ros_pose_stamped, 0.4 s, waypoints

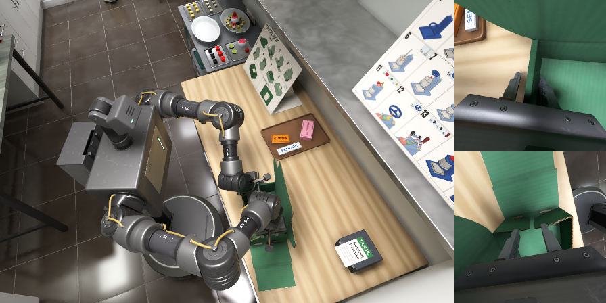R 550 -222 88, 2 -1 -100, -99 -14 -2, 44. L 533 1 35, 42 30 -86, 7 -95 -30, 38. Base. Camera 489 -530 1183, -9 53 -84, 100 2 -9
right_pose: {position: {x: 0.5498, y: -0.2223, z: 0.0877}, orientation: {x: -0.754, y: 0.657, z: -0.010, w: 0.005}}
right_gripper: {position: 0.0443}
left_pose: {position: {x: 0.5328, y: 0.0013, z: 0.0348}, orientation: {x: -0.963, y: -0.002, z: -0.220, w: 0.154}}
left_gripper: {position: 0.0381}
base: {forward: 0.0000, left: 0.0000, turn_left: 0.000}

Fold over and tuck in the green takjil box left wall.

right_pose: {position: {x: 0.5507, y: -0.2238, z: 0.0779}, orientation: {x: -0.754, y: 0.657, z: -0.004, w: 0.001}}
right_gripper: {position: 0.0439}
left_pose: {position: {x: 0.5368, y: 0.0046, z: 0.0221}, orientation: {x: -0.947, y: -0.018, z: -0.262, w: 0.186}}
left_gripper: {position: 0.0290}
